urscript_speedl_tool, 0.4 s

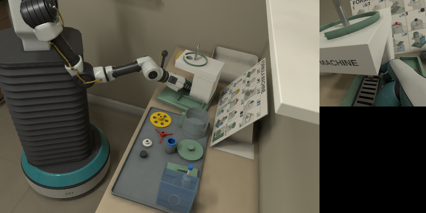R 206 802 1090, 39 64 66, 87 -2 -49, 63, tips 15 -6 124, 15 100 126, 7 45 63, -10 43 56, -22 41 51. Base. Camera 1633, 7 67 74, 99 -11 0

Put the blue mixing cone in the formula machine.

speedl(in_tool([-0.062, -0.057, -0.107, 0.00, 0.00, 0.00]), a=5)
rq_move(83)
set_thumb([0.000, -0.003, 0.000])
set_index([0.000, 0.006, -0.001])
set_middle([0.000, -0.002, 0.019])
set_ring([0.000, -0.003, 0.011])
set_little([0.002, -0.002, 0.014])
set_base([0.000, 0.000, 0.000])
